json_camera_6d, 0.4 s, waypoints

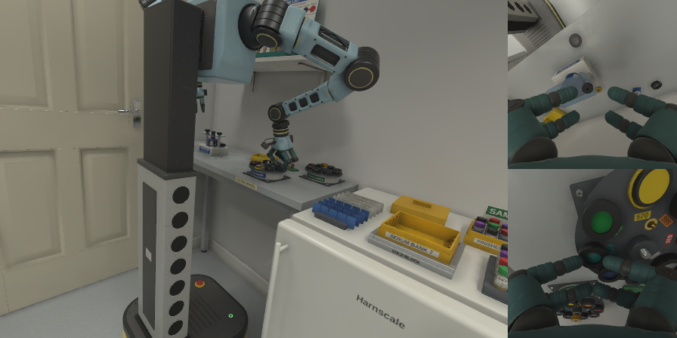R 117 -6 1000, 11 92 38, -55 -27 79, 22, tips 19 -18 109, 19 20 109, -19 7 104, -19 -7 104. L -287 -294 1336, 6 96 29, -24 -27 93, 34, tips 19 25 109, 19 -25 109, -19 -24 109, -19 25 109. Base. Camera 1130, 11 -96 -25
{"right": {"position": [0.117, -0.006, 1.000], "rotation": [-0.826, 0.295, -0.480, -0.553, -0.265, 0.790], "gripper": 0.022, "thumb": [0.019, -0.018, 0.109], "index": [0.019, 0.020, 0.109], "middle": [-0.019, 0.007, 0.104], "ring": [-0.019, -0.007, 0.104]}, "left": {"position": [-0.287, -0.294, 1.336], "rotation": [-0.970, 0.123, -0.209, -0.235, -0.266, 0.935], "gripper": 0.034, "thumb": [0.019, 0.025, 0.109], "index": [0.019, -0.025, 0.109], "middle": [-0.019, -0.024, 0.109], "ring": [-0.019, 0.025, 0.109]}, "base": [0.000, 0.000, 0.000]}

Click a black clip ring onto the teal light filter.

{"right": {"position": [0.117, 0.010, 1.005], "rotation": [-0.826, 0.298, -0.479, -0.553, -0.264, 0.790], "gripper": 0.007, "thumb": [0.018, -0.004, 0.100], "index": [0.019, 0.000, 0.096], "middle": [-0.019, 0.000, 0.099], "ring": [-0.019, 0.000, 0.099]}, "left": {"position": [-0.287, -0.294, 1.336], "rotation": [-0.970, 0.122, -0.210, -0.235, -0.266, 0.935], "gripper": 0.033, "thumb": [0.019, 0.026, 0.109], "index": [0.019, -0.025, 0.110], "middle": [-0.019, -0.025, 0.109], "ring": [-0.019, 0.024, 0.109]}, "base": [0.000, 0.000, 0.000]}
